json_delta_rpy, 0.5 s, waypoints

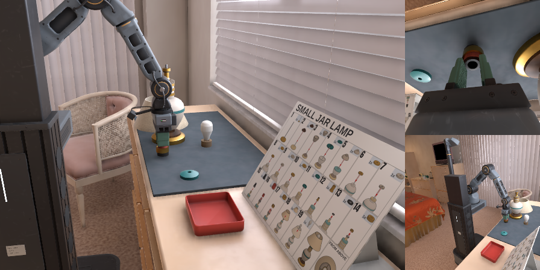R 75 -414 68, 0 0 -100, 100 6 0, 27. Base. Camera -1107 -350 498, 93 -16 -33, -17 -99 0

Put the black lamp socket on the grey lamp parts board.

{"arm": {"position": {"x": -0.1, "y": 0.2, "z": -10.5}, "rotation": {"roll": 0.1, "pitch": 0.0, "yaw": 0.8}, "grip": 0.20}, "base": {"forward": 0.3, "left": 0.0, "turn_left": 0.0}}
